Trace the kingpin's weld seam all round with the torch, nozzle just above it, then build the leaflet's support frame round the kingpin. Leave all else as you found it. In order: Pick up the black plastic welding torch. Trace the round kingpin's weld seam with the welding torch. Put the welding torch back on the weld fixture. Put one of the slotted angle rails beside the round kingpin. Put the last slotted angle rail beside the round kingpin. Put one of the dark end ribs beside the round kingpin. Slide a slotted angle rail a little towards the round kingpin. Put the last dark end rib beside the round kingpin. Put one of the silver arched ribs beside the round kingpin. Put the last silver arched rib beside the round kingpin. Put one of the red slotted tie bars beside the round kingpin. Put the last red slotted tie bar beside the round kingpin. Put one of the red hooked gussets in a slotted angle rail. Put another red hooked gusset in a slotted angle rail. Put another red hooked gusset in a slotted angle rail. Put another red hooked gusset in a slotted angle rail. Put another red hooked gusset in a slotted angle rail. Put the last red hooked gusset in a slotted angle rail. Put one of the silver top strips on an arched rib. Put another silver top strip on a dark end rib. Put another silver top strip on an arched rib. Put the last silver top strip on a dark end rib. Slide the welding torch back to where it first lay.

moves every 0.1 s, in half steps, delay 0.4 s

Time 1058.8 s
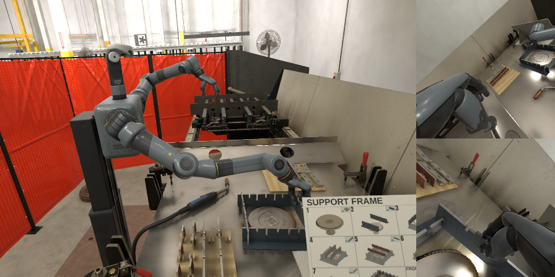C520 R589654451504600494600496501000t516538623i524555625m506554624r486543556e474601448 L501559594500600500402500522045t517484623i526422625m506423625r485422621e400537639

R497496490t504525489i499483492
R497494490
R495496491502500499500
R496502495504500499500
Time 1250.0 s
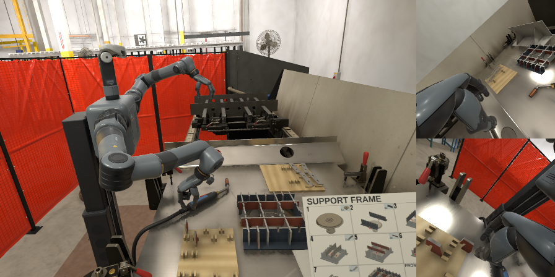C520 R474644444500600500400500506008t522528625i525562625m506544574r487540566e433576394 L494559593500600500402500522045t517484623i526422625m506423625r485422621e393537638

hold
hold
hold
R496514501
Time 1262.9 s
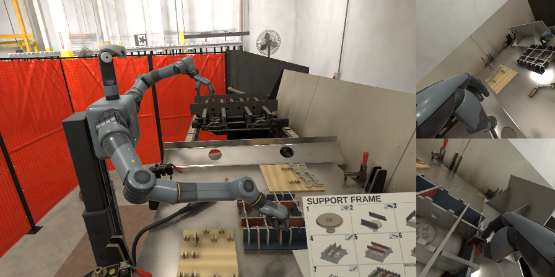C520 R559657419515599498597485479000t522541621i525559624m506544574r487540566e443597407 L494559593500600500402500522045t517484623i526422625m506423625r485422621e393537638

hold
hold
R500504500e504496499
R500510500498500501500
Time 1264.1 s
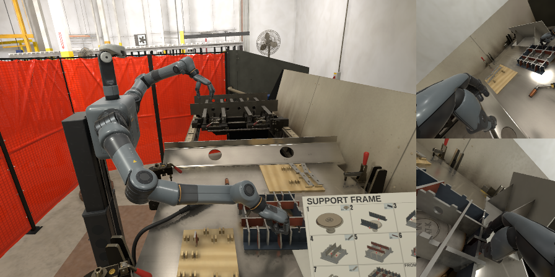C520 R559661419514599497597486479000t521541621i525558624m506544574r487540566e444598409 L494559593500600500402500522045t517484623i526422625m506423625r485422621e393537638

Rt503490503i500502500
Rt503489503
Rt503489503i500502500
Rt502489502i500502500
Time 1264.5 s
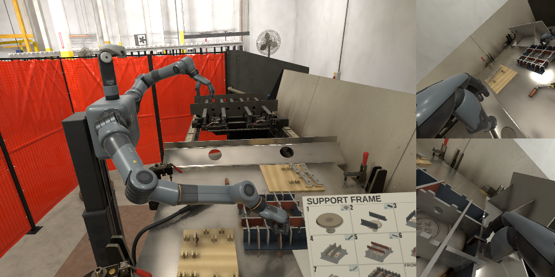C520 R559661419514599498597486479000t521541621i525558624m506544574r487540566e444598409 L494559593500600500402500522045t517484623i526422625m506423625r485422621e393537638

R500502503i500502500
Rt501493501i500502500
Rt500498500i500502500
Rt499503500i500502500
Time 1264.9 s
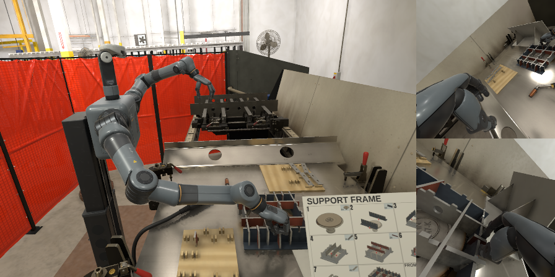C520 R559662419513599498597486479003t523532624i525560624m506544574r487540566e444598409 L494559592500600500402500522045t517484623i526422625m506423625r485422621e393537638

Rt499507499
Rt499507499
Rt501508498
Rt503506499
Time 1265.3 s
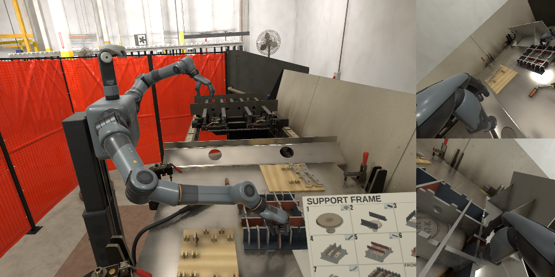C520 R559662419513599498597486479008t523528625i525563624m506544574r487540566e444598409 L494559592500600500402500522045t517484623i526422625m506423625r485422621e393537638

Rt504503499
R501492502t504498500
R500476500t504494501
R500458500t503492501
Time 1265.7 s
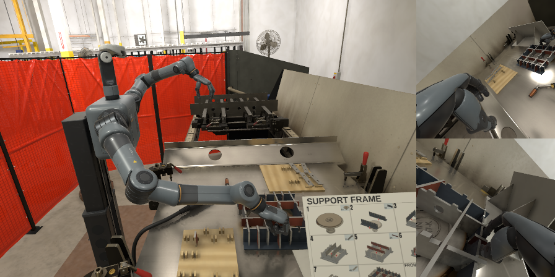C520 R559662419513599498597486479001t521536623i525564624m506544574r487540566e444598409 L494559593500600500402500522045t517484623i526422625m506423625r485422621e393537638

R500442500t501491502
R494438502500498500500t498492501
R483444499498492501500t497498501i500499500
R476462497500484503500t498503499i500498500
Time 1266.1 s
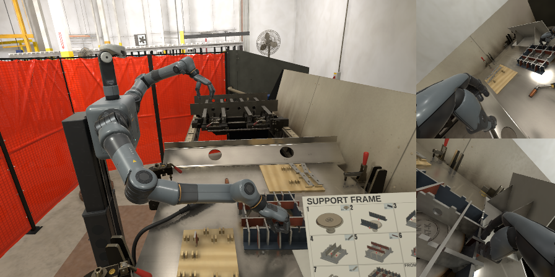C520 R559659419514599497597486479003t524534623i525564624m506544574r487540566e443597408 L494559592500600500402500522045t517484623i526422625m506423625r485422621e393537638

R479478497500472503500t499505499
R477492498500466503500t500504499i500498500
R473498499500464503500i500498500
R472500500500462503500e486452478
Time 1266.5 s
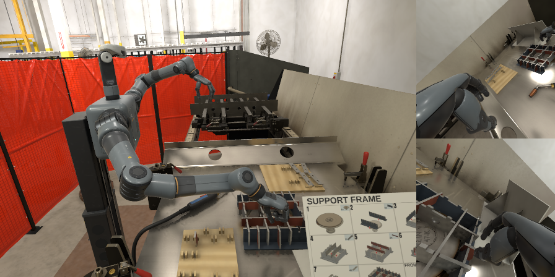C520 R557647420514599497598486484010t523527625i525563624m506544574r487540566e442591403 L494559593500600500402500522045t517484623i526422625m506423625r485422621e393537638

R470500502500462503500t500501500
R469498500500462503500
R469498503500462503500
R470498502500464503500
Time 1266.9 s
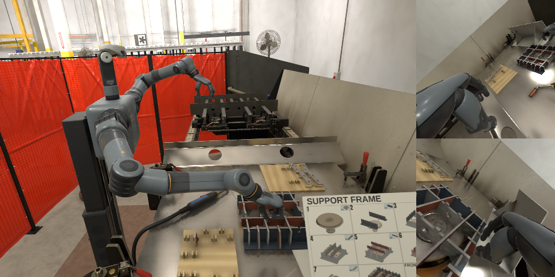C520 R552645420512599500599488509004t523531624i525561624m506544574r487540566e438584398 L494559593500600500402500522045t517484623i526422625m506423625r485422621e393537638

R470500502500464503500
R469498500500462503500
R469498500500462503500
R470498502500462503500
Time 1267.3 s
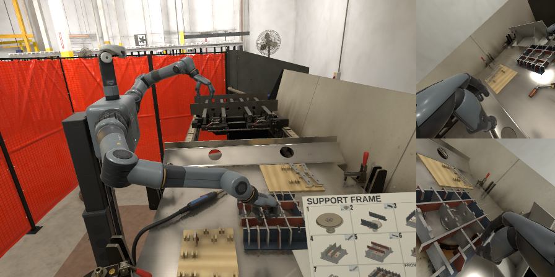C520 R545645420511599502593489536003t523532624i525560624m506544574r487540566e435574394 L494559593500600500402500522045t517484623i526422625m506423625r485422621e393537638

R469500503500462503500
R470498502500462503500
R469498503500462503500
R469500503500462503500
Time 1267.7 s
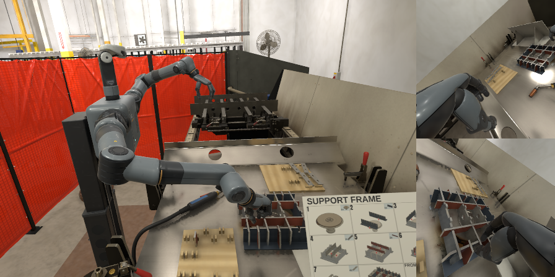C520 R539644420509600504580491559003t523532624i525560624m506544574r487540566e434571393 L494559593500600500402500522045t517484623i526422625m506423625r485422621e393537638

R470500502500462503500
R470500502500462503500
R470498502500462503500e510504505
R470498502498464501500e508500504
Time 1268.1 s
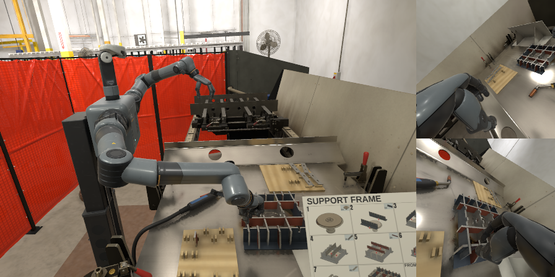C520 R532644421506600505560492579003t523532624i525560624m506544574r487540566e433573393 L494559593500600500402500522045t517484623i526422625m506423625r485422621e393537638

R470498502498464501500e508502504
R469500503500462503500e510506505
R470498502498464501500
R470500502498464501500
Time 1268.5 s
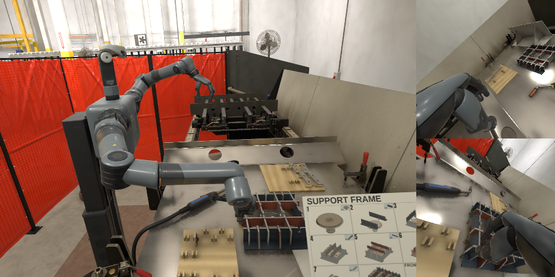C520 R526644421504600506536493593003t523532624i525560624m506544574r487540566e434575394 L494559593500600500402500522045t517484623i526422625m506423625r485422621e393537638

R470500502498464501500
R469500503498462501500
R470498502497462500500
R470498502497462500500
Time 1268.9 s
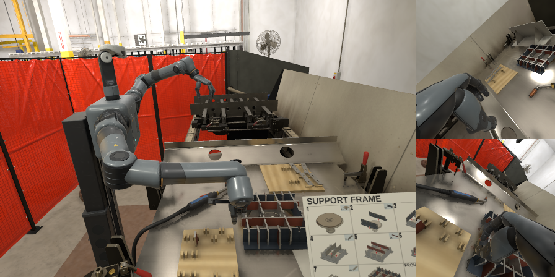C520 R519644422502600506510494599003t523532624i525560624m506544574r487540566e435575395 L494559593500600500402500522045t517484623i526422625m506423625r485422621e393537638

R471498503499464498500
R470498505500464500500
R469498503498464501500
R470498502497462500500
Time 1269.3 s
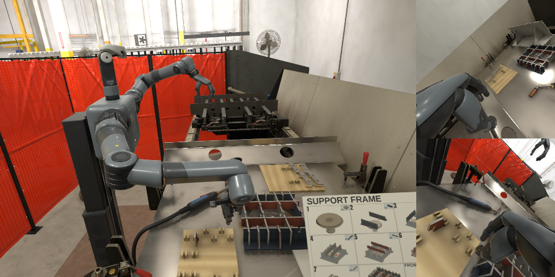C520 R513644422501600505482496598003t523532624i525560624m506544574r487540566e436576395 L494559593500600500402500522045t517484623i526422625m506423625r485422621e393537638

R470498502499462498500
R469498503499462498500
R469500503497464500500e497486497
R470498502498464501500
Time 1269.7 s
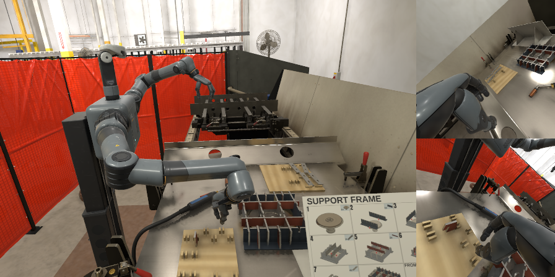C520 R506643423500600504456497590003t523532624i525560624m506544574r487540566e437576395 L494559593500600500402500522045t517484623i526422625m506423625r485422621e393537638

R470498502500462500500
R470500502499462498500
R469500503497464500500
R469498503498464501500
